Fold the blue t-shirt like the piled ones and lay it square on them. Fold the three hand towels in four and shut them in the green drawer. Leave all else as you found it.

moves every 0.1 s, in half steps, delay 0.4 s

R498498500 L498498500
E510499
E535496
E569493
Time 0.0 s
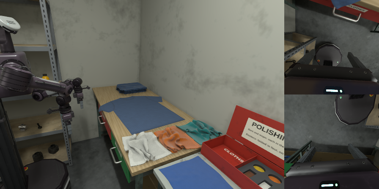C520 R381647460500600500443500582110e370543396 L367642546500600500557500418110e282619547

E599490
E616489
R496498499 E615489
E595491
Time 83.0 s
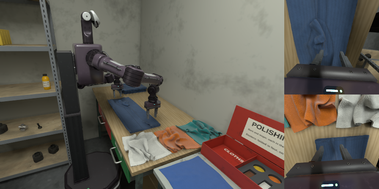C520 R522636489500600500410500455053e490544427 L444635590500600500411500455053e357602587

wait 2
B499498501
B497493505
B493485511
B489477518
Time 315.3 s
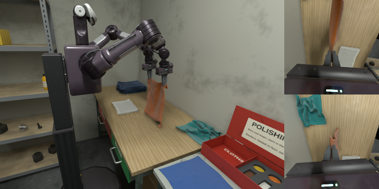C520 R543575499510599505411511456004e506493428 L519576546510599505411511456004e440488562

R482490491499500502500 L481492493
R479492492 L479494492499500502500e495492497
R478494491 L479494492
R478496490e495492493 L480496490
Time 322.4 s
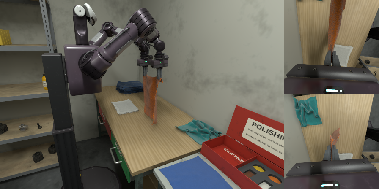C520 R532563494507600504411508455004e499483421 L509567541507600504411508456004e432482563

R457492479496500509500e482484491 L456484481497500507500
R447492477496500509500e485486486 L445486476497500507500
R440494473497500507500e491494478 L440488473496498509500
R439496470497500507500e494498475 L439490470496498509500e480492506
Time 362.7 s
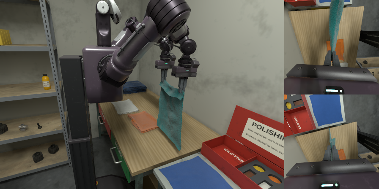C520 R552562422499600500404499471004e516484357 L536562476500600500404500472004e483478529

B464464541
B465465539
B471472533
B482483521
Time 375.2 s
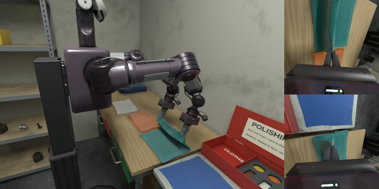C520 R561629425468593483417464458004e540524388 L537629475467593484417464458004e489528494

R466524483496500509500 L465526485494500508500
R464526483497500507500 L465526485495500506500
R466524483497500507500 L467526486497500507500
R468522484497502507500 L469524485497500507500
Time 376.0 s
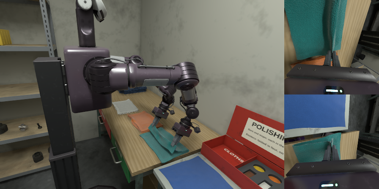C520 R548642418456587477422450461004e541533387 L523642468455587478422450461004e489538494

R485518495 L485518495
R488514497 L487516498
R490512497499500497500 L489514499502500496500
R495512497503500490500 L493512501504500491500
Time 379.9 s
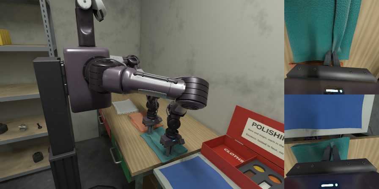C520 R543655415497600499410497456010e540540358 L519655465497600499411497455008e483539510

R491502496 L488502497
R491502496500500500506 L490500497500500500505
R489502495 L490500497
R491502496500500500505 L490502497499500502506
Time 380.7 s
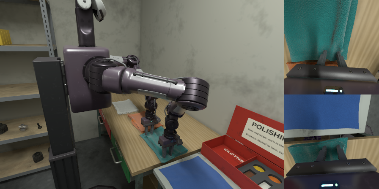C520 R540655414498600499410498456037e540540356 L516655464498600499411497455038e482539511

R491502496
R493502497498500499500 L492502498499500502500
hold
R494502499499498502503
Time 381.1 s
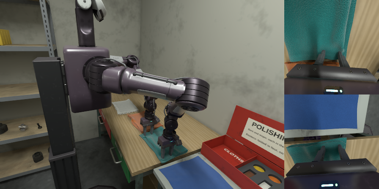C520 R539655414498600499410498456043e540540355 L516655464498600499411498455042e482539511

hold
R495502497
hold
hold
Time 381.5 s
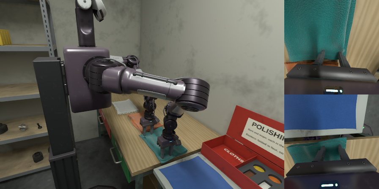C520 R539655413499600499410498456043e540540355 L515655463498600499411498455044e482539511

hold
R495502497498500499500 L493502501500502500500
R495502497499498497500 L491504500501504498500
R495504497501496498500 L491504500501506498500
R495504496501494498500 L493504501501506498500
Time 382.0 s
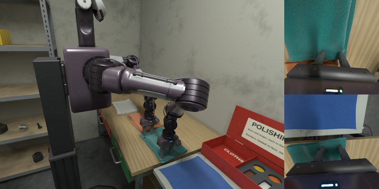C520 R539655413498600499411498455045e540540355 L515655463498600499411498455044e482539511

R495504496501492498500 L492504503500508500500
R495504496498490499500 L493504505500510500500e498506504
R496502494497490501500 L493504505500512500500e494514508
R498502495499490502500 L493502505499512502500e495514506
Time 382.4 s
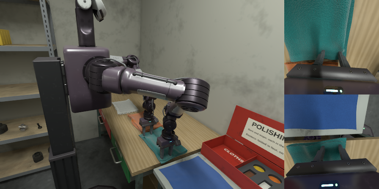C520 R539655413500600500411500454045e540540355 L515655463500600500409500458044e482539511

R499504493500490500500 L495504506501512503500e496510503
R499504493498490499497 L495504506502512501500e501502498
R501504494497490501490 L494504508502512501500
R501504494497488501497 L494504508502512501500
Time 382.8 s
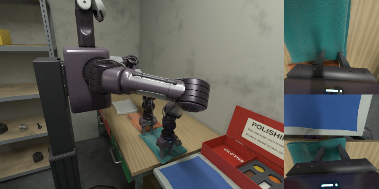C520 R539655413500600500415500448045e540540354 L514655463501600500406501465044e481540512

R501502494498490499500 L495504506500510500500
R500502496498492499500 L495504506500508500500
R499504497498496499507
hold
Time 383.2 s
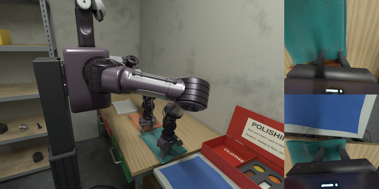C520 R539655412500600500418500442045e539540354 L514655464501600500404500472045e481540513

hold
hold
hold
R497500496 L496500505501500503500
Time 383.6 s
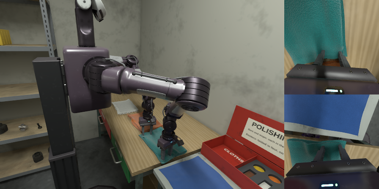C520 R539655412501600500421501439045e539539354 L514655464501600499403501476045e481539513

R497494496 L496496505
R497488496499502502500 L496490505502500501500
R498482499 L495482502502498501500
R497474501500504500500 L496476500
R496470500498504499500 L497472501500496500503
R496470500499506497500 L496468503500494500500
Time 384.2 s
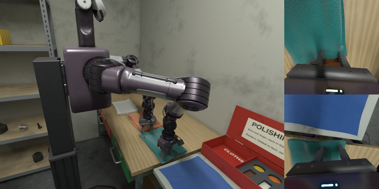C520 R539655412501600500421500439045e539539353 L514655465500600500403500476045e481539513

R495470502502506496500 L495466506502494501504
R494468504505508494500 L490464511500494500500
R492468503504508491500e497484488 L486464520499492502500
R486468502505508489500e497482488 L482460529500492500500
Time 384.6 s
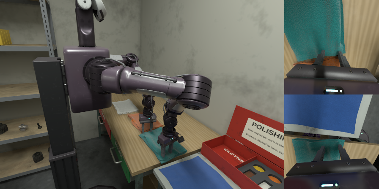C520 R539649411500600500419500441045e539537351 L513649465500600500404500474045e480537514

R483466503505508489500 L478458536500492500504
R480464504505508489500 L475456543500492500500e466466539
R480464504505508489500 L472454549500490500500e462464537
R479466503506508492500 L471454551500492500500
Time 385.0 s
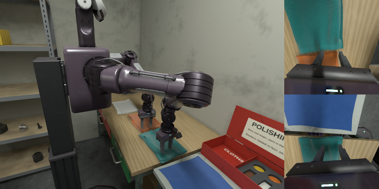C520 R538642412506600503416507446045e538534348 L512641468499600500405499468049e478532518

R479468503505508494500 L472458549500494500500
R481476502503506495500 L477468538499494502500
R488484501503502495500 L484478523499496502503
R495492502 L492488512
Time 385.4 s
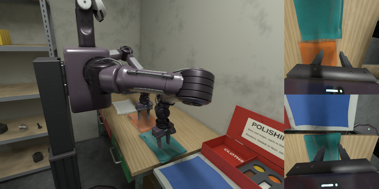C520 R534635412514599507414516452045e536531344 L506632478499600500407500462053e470525527

hold
hold
hold
hold
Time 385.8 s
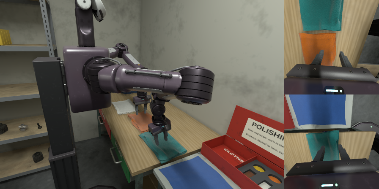C520 R531630413518598509413520456045e536530342 L502625485499600500409499459053e461520533

R496498500
hold
hold
hold
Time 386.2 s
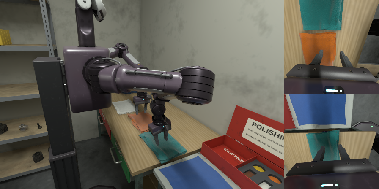C520 R531630413518598509413520456045e536530342 L502625485499600500409499459056e461520534

B498502500
B493507500
B485515500
B477524500
B470532500
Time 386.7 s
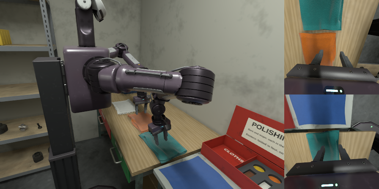C520 R531630413518598509413520456045e536530342 L502625485499600500409499459056e461520534

B465537500
B461542500
B457545500
B455547500
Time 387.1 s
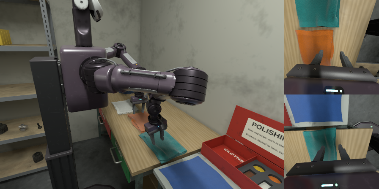C520 R524631415518598509413520456045e528529345 L495625487498600500409499459056e453520537

B455547500
B457546500
B459544500
B462540500
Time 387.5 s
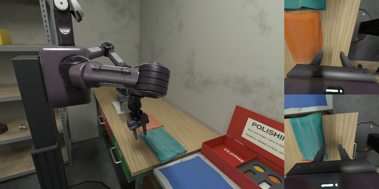C520 R500630424518598509413520456045e504529354 L471625496499600500409499459056e430520545

B467535500
B472529500
B479522500
B487514500
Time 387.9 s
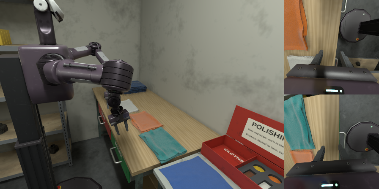C520 R473630434518598509413520456045e478530363 L445625506499600500409499459056e403520555

hold
hold
hold
hold
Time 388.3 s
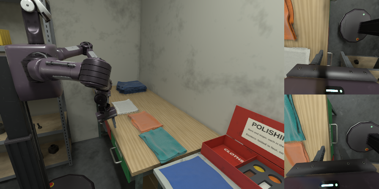C520 R456630440518598509413520456045e461530369 L427625512499600500409499459056e386520561

hold
L490498502501500498500
L495498502
hold
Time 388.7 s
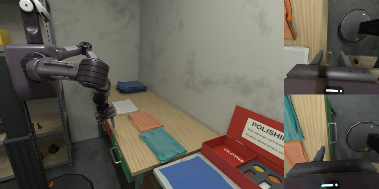C520 R455631441518598509413520456045e459530370 L427626513498600500409499459056e385520561

hold
hold
R496504498501500498497
R493510497503500495500
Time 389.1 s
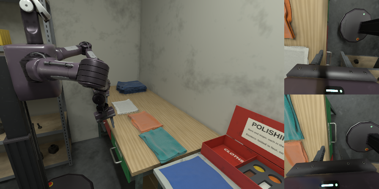C520 R454630441518598509413520456045e459530370 L426625513499600500409499459056e385520561

R489522495503500493500
R490532493505502489500
R490542493507502486500
R488546492510502485494e484546474
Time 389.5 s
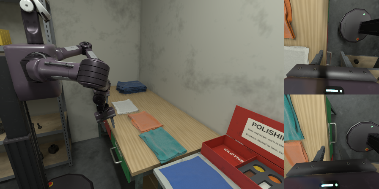C520 R455631441519598509413521456045e459530370 L426625513499600500409499459056e385520561

R488548492510502485500e474556465
R489548490510500483497e471546464
R490548493509500482500e475540468
R492548494509502482500e480536477
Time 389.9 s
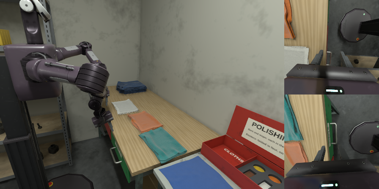C520 R453638439526596513414529457042e459535368 L426625513499600500409499459056e385520561

R494550495508502484500e490534497
R495550496508500484497e499538515
R495550497507500486500e506542529
R495550496507500486500e506550538
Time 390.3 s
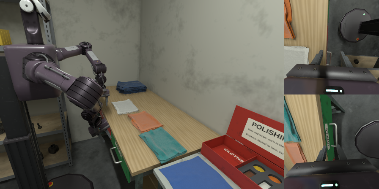C520 R451649438538591519418542461033e453545361 L426625512499600501409499459056e385520561

R496548498508500484500e502554541
R496544498508502484500e495558538
R500538500506502487500e488552525
R502534501504500491497e483542512
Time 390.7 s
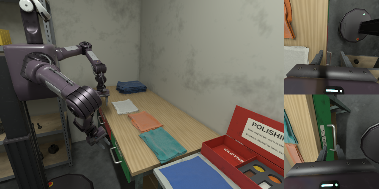C520 R450660436548585523423553464030e452554363 L426625513499600501409499459056e385520561

R509530504503500495497e482530500
R514526507501500498497e482522491
R518522509e485514490
R516516508e490510493
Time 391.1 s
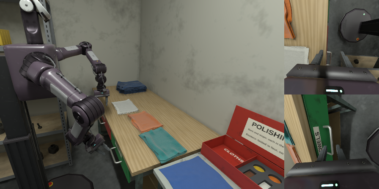C520 R450670435557578526429562467030e451565371 L426625513499600500409499459056e385520561

R513508506e492506494
R507504503e492506494
R503500504
hold
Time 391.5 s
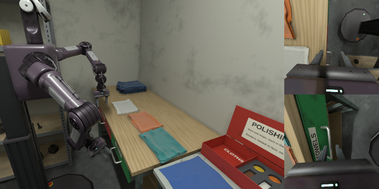C520 R453677437558577527430564468027e448571370 L426625513499600500409499459056e385520561

hold
hold
R502504501
R504508502e493508497
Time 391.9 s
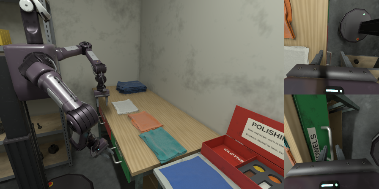C520 R455678438558577527430564468027e446572369 L426625513499600500409499459056e385520561

R506510505e488512497
R509512504e489512499
R511514505
R510514507
R511516505
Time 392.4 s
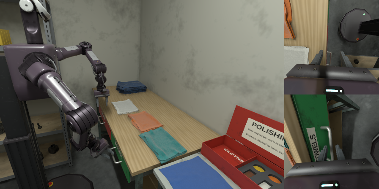C520 R456679438558577527430564468027e446573369 L426625513499600500409499459056e385520561

R511514505503502499500
R507512503
R505508504500500500500
hold
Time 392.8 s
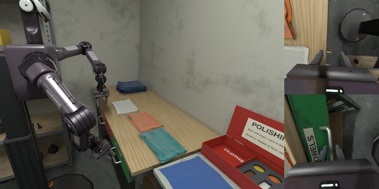C520 R459683440558577527430564468027e444575369 L426625513499600500409499459056e385520561

hold
hold
R498498499500500500473
hold
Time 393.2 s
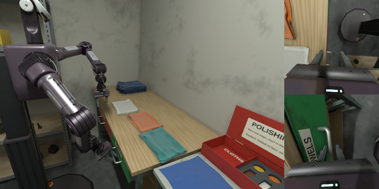C520 R461686441558576527430564469027e444576371 L426625513499600500409499459056e385520561

hold
hold
hold
hold
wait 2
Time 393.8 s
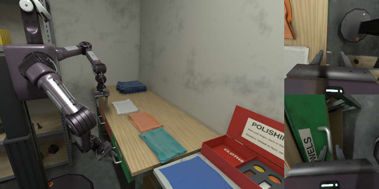C520 R461686441558577527430564469020e444576371 L426625513499600500409499459056e385520561

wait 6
R493502497
R491502496
R487502494
R481502493
R476502491
R469502487
R461502484
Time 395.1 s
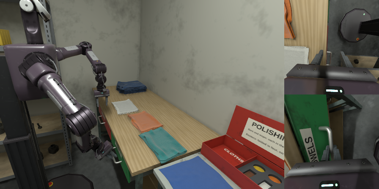C520 R461685441559576527431565468012e444576371 L426625513499600500409499459056e385520561

R454502480
R451502478
R447502477
R445502476
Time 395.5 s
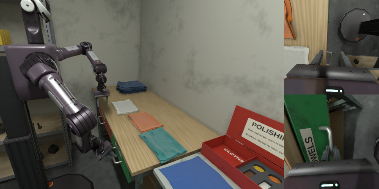C520 R461685441559576528431565468012e444576371 L426625513499600500409499459056e385520561

R441502474
R440502473
R436502471
R436502471
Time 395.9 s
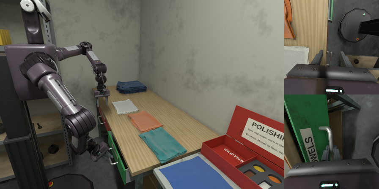C520 R455685438559576528431565468012e442578370 L426625513499600500409499459056e385520561

R436502471
R438502472
R436502471
R438502472
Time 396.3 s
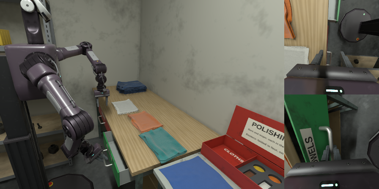C520 R447685434559575528432566468012e440580370 L426625513499600500409499459056e385520561

R438502472
R440502473
R441504474
R447504477
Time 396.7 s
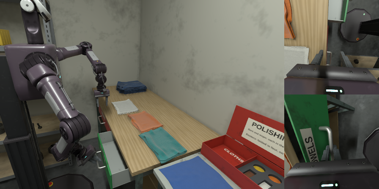C520 R437685430560575528432566468012e437583370 L426625513499600500409499459056e385520561

R450504478498500504500
R456502481
R461504484
R467502486
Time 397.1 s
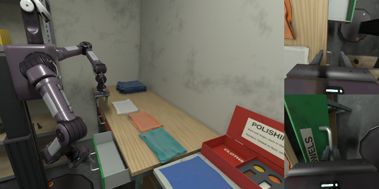C520 R429685426560575528432566468012e433586369 L426625513499600500409499459056e385520561

R469504485
hold
hold
hold
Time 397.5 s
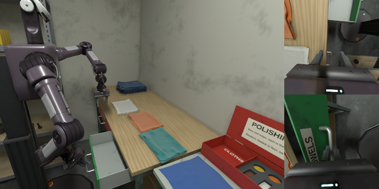C520 R424685423560575528432566468012e430588369 L426625513499600500409499459056e385520561

R478502490
R475502488
R470502488
R469502487
R469502487
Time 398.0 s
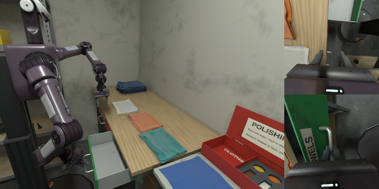C520 R423685423560575528432566468012e429589369 L426625513499600500409499459056e385520561

R469502487
R469502487
R469502487
R469502487
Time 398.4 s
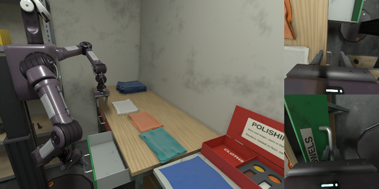C520 R421685422560575528432566468012e428590369 L426625513499600500409499459056e385520561

R469502487
R469502487
R469502487
R469502487
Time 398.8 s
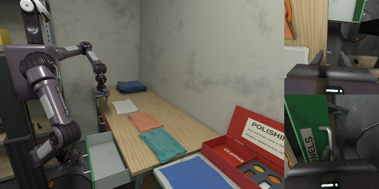C520 R419685421560575528432566468012e427590369 L426625513499600500409499459056e385520561

R469502487
R469502487
R469502487
R469502487
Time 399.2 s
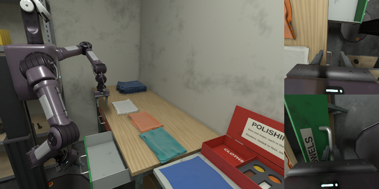C520 R416685420560575528432566468012e425591369 L426625513499600500409499459056e385520561

R470502488
R470502488
R469502487
R469502487
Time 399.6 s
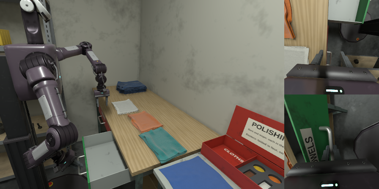C520 R414685419560575528432566468012e424592369 L426625513499600500409499459056e385520561

R469502487
R470502488
R470502488
R469502487
